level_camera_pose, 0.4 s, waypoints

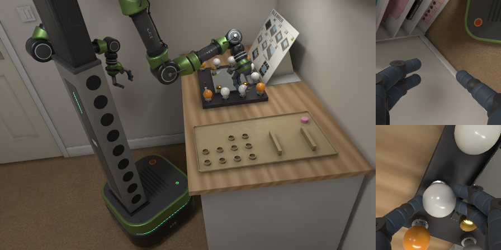R 179 718 1189, 0 100 0, -55 0 83, 35, tips 0 -26 144, 12 26 146, -12 26 147. L -451 752 1447, 30 92 25, -70 39 -60, 46, tips 0 32 145, 12 -31 147, -12 -30 147. Base. Camera 1594, -7 61 79, 99 12 0
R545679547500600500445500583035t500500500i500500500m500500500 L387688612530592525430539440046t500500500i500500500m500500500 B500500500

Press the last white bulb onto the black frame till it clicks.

R545682547500600500445500583020t500526490i500478493m500478493 Lt500501500
